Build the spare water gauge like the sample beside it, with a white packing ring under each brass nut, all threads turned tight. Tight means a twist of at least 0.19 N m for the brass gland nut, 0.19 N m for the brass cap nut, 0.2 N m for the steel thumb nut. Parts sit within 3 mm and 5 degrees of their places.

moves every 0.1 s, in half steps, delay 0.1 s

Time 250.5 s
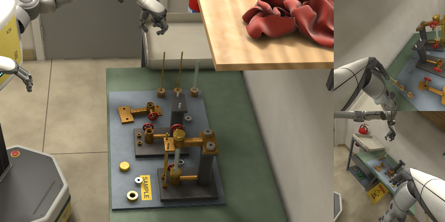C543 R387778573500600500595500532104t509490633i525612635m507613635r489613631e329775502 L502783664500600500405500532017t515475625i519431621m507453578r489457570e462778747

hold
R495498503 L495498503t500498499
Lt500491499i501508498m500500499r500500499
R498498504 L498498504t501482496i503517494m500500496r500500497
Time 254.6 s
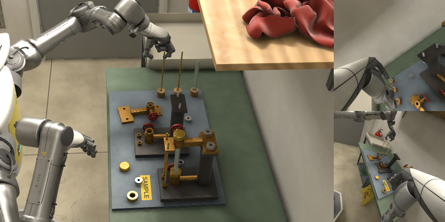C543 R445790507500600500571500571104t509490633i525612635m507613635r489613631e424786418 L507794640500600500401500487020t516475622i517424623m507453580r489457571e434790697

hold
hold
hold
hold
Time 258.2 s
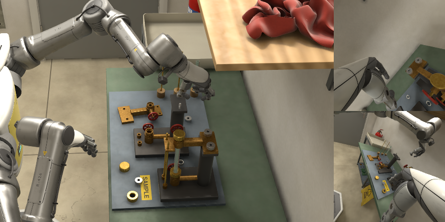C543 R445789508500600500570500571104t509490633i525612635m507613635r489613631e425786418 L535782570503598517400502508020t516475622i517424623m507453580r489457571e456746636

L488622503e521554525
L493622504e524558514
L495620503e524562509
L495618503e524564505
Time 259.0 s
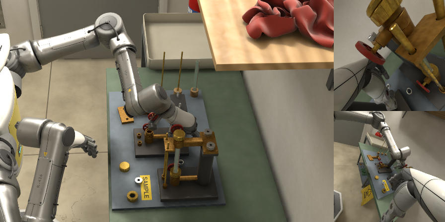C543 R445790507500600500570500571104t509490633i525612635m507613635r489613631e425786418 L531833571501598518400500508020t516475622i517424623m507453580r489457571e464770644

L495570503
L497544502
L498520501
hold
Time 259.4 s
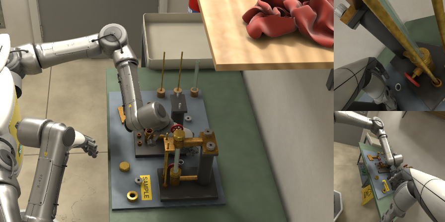C543 R445790507500600500570500571104t509490633i525612635m507613635r489613631e425786418 L531850571501598517400500508020t516475622i517424623m507453580r489457571e466780644

hold
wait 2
L498498504
L498496504
hold
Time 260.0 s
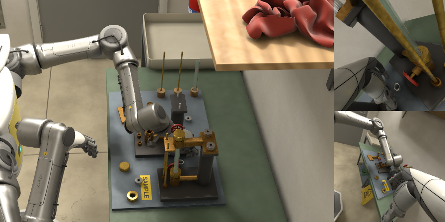C543 R445790507500600500570500571104t509490633i525612635m507613635r489613631e425786418 L531851571502598517400500508020t516475622i517424623m507453580r489457571e466781644

hold
hold
L498512501
L500526500
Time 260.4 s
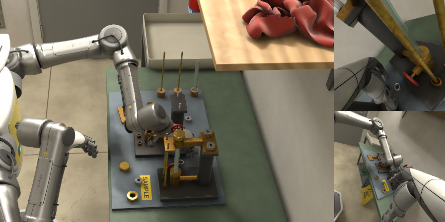C543 R445790507500600500570500571104t509490633i525612635m507613635r489613631e425786418 L531851571502598517400500508020t516475622i517424623m507453580r489457571e466781644

L500532500
L498532501
L497528502
L497524502
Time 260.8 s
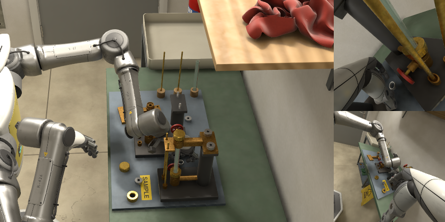C543 R445790507500600500570500571104t509490633i525612635m507613635r489613631e425786418 L531858571501598517400500508020t516475622i517424623m507453580r489457571e467785643

L497514502500500500500
hold
Li500500501
Lt500500501
Lt500499501
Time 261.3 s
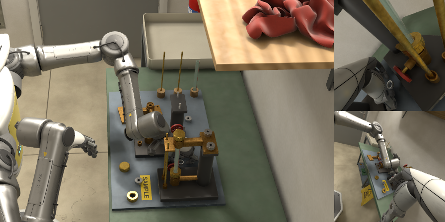C543 R445790507500600500570500571104t509490633i525612635m507613635r489613631e425786418 L531860571502598517400501508020t516475622i517424623m507453580r489457571e467788643

Lt500496500i500504501
Lt501495500
hold
Lt501496500i501504500
Lt501496500i501504500
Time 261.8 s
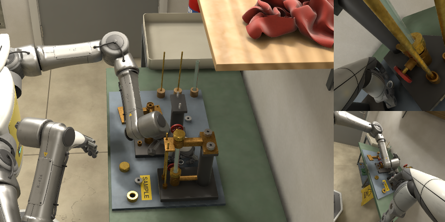C543 R445790507500600500570500571104t509490633i525612635m507613635r489613631e425786418 L532860571502598517400501508015t516470622i517425623m507453580r489457571e467788643

Lt501496500
Lt500496501i500504501
Lt501496501
Lt501496500i500504501
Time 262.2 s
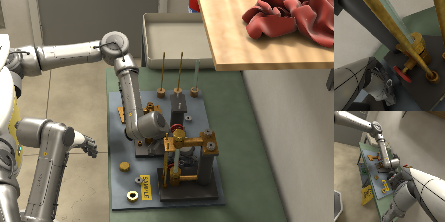C543 R445790507500600500570500571104t509490633i525612635m507613635r489613631e425786418 L532860571502598517400501508009t517466622i518428623m507453580r489457571e467788643

Lt501495500i501505500
Lt500498499i500502499m500500499
Lt500496498i501504498m500500497r500500497
Lt500496498m500500496
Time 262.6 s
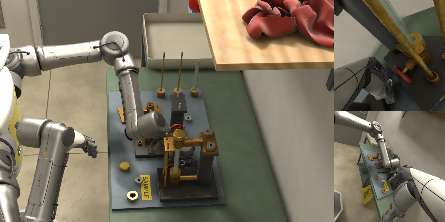C543 R445790507500600500570500571104t509490633i525612635m507613635r489613631e425786418 L532860571502598517400501508006t517463622i518429623m507453579r489457571e467788643

Lt500496499i501505499r500500497
L497504502m500500497r500500497
Lm500500497r500500497
hold
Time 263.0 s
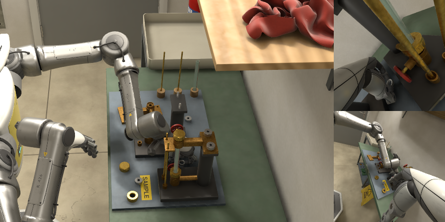C543 R445790507500600500570500571104t509490633i525612635m507613635r489613631e425786418 L532860571502598517400501508006t517463622i518429623m507453575r489457567e467788643

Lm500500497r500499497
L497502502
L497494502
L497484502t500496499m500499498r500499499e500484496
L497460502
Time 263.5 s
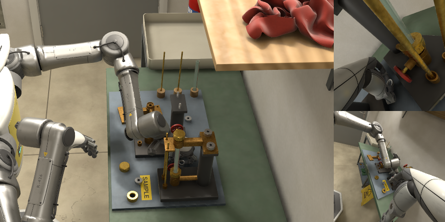C543 R445790507500600500570500571104t509490633i525612635m507613635r489613631e425786418 L531860571501598517400500508006t517463622i518430623m507453572r489456564e467786643

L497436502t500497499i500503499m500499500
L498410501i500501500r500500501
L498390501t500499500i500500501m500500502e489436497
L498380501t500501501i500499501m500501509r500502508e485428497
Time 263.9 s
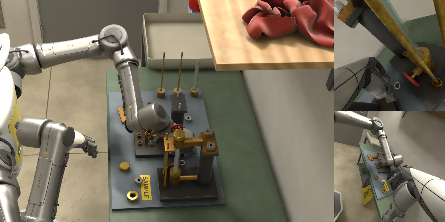C543 R445790507500600500570500571104t509490633i525612635m507613635r489613631e425786418 L531847571502598517400500508002t518460621i518433622m507452571r489455563e466779644

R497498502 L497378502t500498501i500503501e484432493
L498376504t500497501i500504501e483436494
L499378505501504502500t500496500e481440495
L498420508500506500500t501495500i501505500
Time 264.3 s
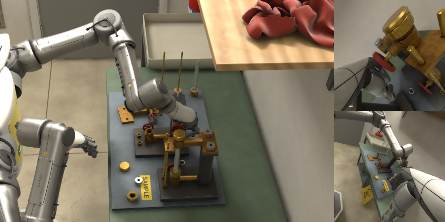C543 R445790507500600500570500571104t509490633i525612635m507613635r489613631e425786418 L531821571502598517400500508000t518459622i518434624m507453580r489457571e462763644

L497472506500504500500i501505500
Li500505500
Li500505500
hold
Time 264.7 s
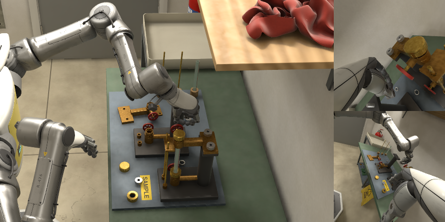C543 R445790508500600500570500571104t509490633i525612635m507613635r489613631e425786418 L531811572502598517401500511000t519454622i519439624m507453580r489457571e460758645

L497498502t501497499i501503498m500500499
L497508502t500499499i500500498
L498526501t498508500i499492499m500499500
L500552500t497518501i498485500m500500501
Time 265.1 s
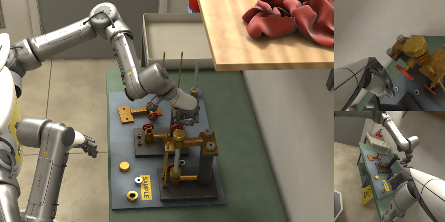C543 R445790507500600500570500571104t509490633i525612635m507613635r489613631e425786418 L531812572502598517401500511000t519454622i519441624m507453579r489457571e460759645

L502574499500498500500t497519500i498484500
L501590497e518550495
L499596498499498498500e517552493
L499596498499498498500i500499500
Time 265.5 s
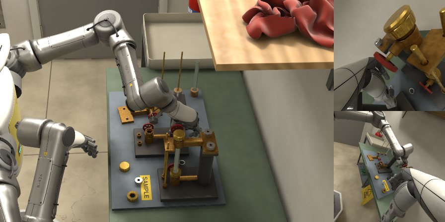C543 R445790507500600500570500571104t509490633i525612635m507613635r489613631e425786418 L532827571501598518400499510018t516473622i517425623m507453580r489457571e463767644

L499592498
L500576500
L498554501
L497528502499498498500
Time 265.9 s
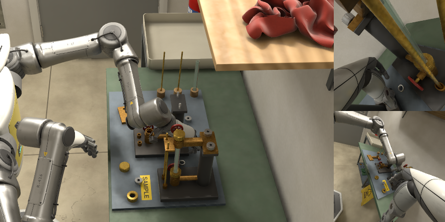C543 R445790507500600500570500571104t509490633i525612635m507613635r489613631e425786418 L532847571501598517400500509020t516475622i517424623m507453580r489457571e466779643

L497510502
hold
hold
L498500501
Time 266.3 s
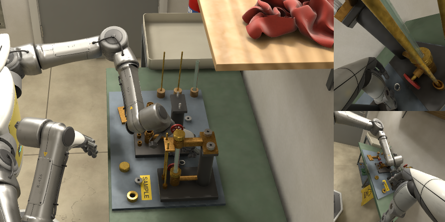C543 R445790507500600500570500571104t509490633i525612635m507613635r489613631e425786418 L532851571502599517400500508020t516475622i517424623m507453580r489457571e466782643

L498512501e501502495
L498524501500502500500
L498530501
L497530502
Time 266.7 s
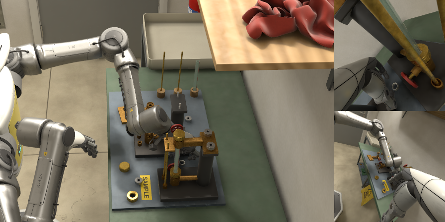C543 R445790507500600500570500571104t509490633i525612635m507613635r489613631e425786418 L533856570502598517400500509020t516475622i517424623m507453580r489457571e467784643

L498528504500500500500
L499524503
L498512501
hold
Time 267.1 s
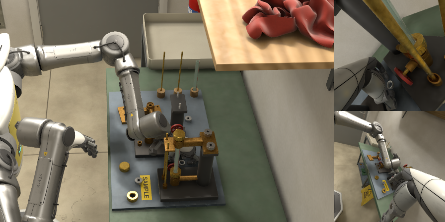C543 R445790508500600500570500571104t509490633i525612635m507613635r489613631e425786418 L533860571502598517400500509020t516475622i517424623m507453580r489457571e467787643

hold
Lt500499500i500500501
Lt500496500i500504501
hold
Lt501496501
Lt501496500i501504500
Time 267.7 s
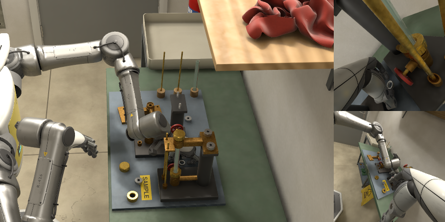C543 R445790507500600500570500571104t509490633i525612635m507613635r489613631e425786418 L533860571502598517400501509016t516472622i517425623m507453580r489457571e467787643

Lt501496500i501504500
Lt501495500i501504500
Lt501496500i500504501
Lt501496500i500504501
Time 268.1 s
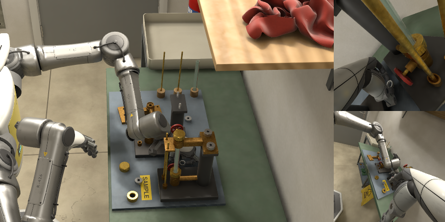C543 R445790507500600500570500571104t509490633i525612635m507613635r489613631e425786418 L533860571502598517400501509010t517467622i518428623m507453580r489457571e467787643

Lt501496500i500504501
L495506503t500498500i500501500
Lt500497499i501504499m500500497r500500497
hold
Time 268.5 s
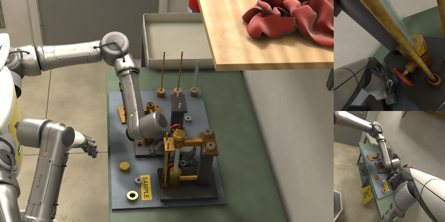C543 R445790507500600500570500571104t509490633i525612635m507613635r489613631e425786418 L533860570502598517400501509007t517464622i518429624m507453580r489457571e467787643

Lt500496499i501505499m500500496r500500497
Lt500496499m500500497r500500497
Lt500496499m500500497r500500497
Lt500496499m500500497r500500497
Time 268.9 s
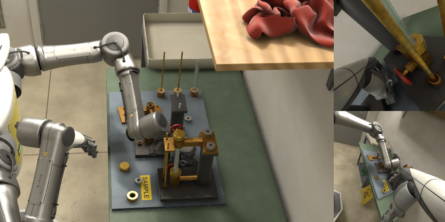C543 R445790507500600500570500571104t509490633i525612635m507613635r489613631e425786418 L533860571502598517400501509006t517464622i518430623m507453575r489457567e467787643

L497504502
L497496502t500497499m500500497r500499498
L495486503
L495468503
L490450506500502500500t500497499m500499499r500499499
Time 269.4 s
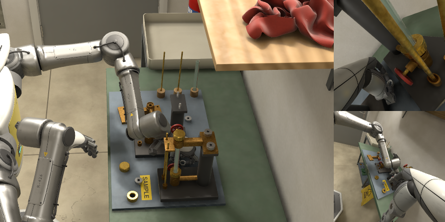C543 R445790507500600500570500571104t509490633i525612635m507613635r489613631e425786418 L533859571502598517400500509006t517464622i518430623m507453572r489456564e467787643

L463446519500508500500i500503499m500499500r500499500e487458533
L432448534500514500500m500500501r500500501
L416448546500518500500m500500502r500500502
L411446549500520500500
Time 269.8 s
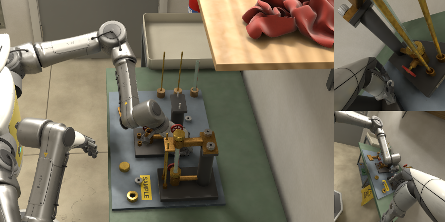C543 R445790507500600500570500571104t509490633i525612635m507613635r489613631e425786418 L525849574503598517401501515007t517464622i518430623m507452571r489455563e464779651

L411446549501522502500
L416442546499524503500e449452575
L435428547499528503500t500497499i501504498
L456418548501534502500t500496499m500500499r500500499
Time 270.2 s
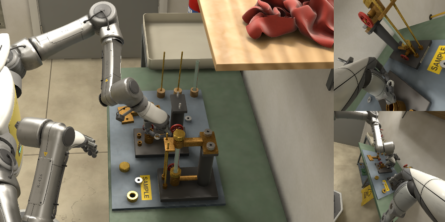C543 R445790508500600500570500571104t509490633i525612635m507613635r489613631e425786418 L507837584507598516405502531007t517464622i518430623m507452573r489455565e454770669

L480444546501538502500t500496499r500500498
L497482539499536503500t500496499m500500498
L504530523499522503500t500496499i500504499
L502562508
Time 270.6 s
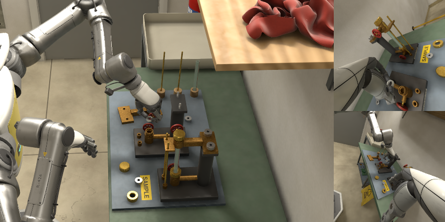C543 R445790508500600500570500571104t509490633i525612635m507613635r489613631e425786418 L502827594510598514417501556007t517464622i518431623m507452571r489455563e441765683

L498562501t500497499i500503499
L497540502t500497499m500500501r500500501e509526499
L497518502t500497499m500500502e504512500
L496504500499500498500t500497499r500500502e502504499
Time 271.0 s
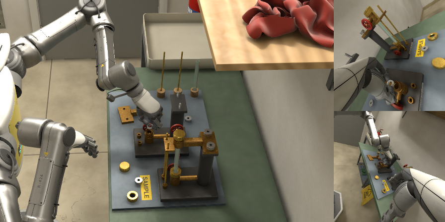C543 R445790508500600500570500571104t509490633i525612635m507613635r489613631e425786418 L502838594510599514418500557007t517464622i518431623m507452571r489455563e443771684

Lt500497499
hold
hold
hold
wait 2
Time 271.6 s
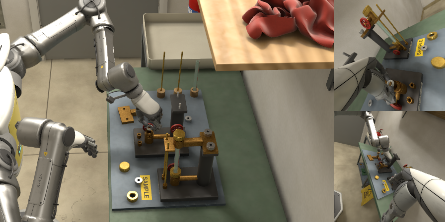C543 R445790508500600500570500571104t509490633i525612635m507613635r489613631e425786418 L502838594510599514418501557007t517464622i518431623m507452573r489455565e443772684

L498500501
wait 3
L497506502
L497512502
L497512502
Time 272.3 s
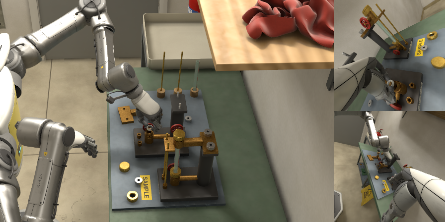C543 R445790507500600500570500571104t509490633i525612635m507613635r489613631e425786418 L502839594510599514418501557007t517464622i518431623m507452573r489455565e444772684

L497510502
hold
hold
hold
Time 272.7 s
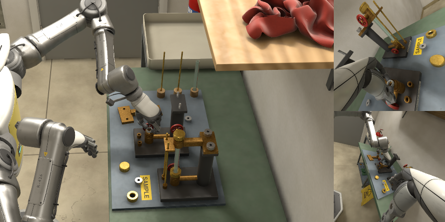C543 R445790508500600500570500571104t509490633i525612635m507613635r489613631e425786418 L502842594510599514418501557007t517464622i518431623m507452573r489455565e444774684

Lt500499500i500501500
Lt500499500i500501500
Lt500501500i500499500
hold
Lt500501500i500499500
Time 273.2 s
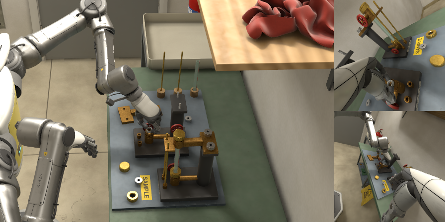C543 R445790508500600500570500571104t509490633i525612635m507613635r489613631e425786418 L502842594510599514418501557008t517465622i518430623m507452573r489455565e444774684

Lt500502500i500499500
Lt499505500i499495500
Lt499507500m500501504r500501503
Lm500501505r500501505
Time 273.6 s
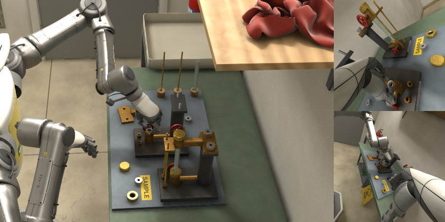C543 R445790508500600500570500571104t509490633i525612635m507613635r489613631e425786418 L502842594510599514418501557012t517468622i518428623m507452573r489455565e444774684

Li500500501m500500506r500501505
L498492501i500501500
L498478501
L497458502m500500501r500500501
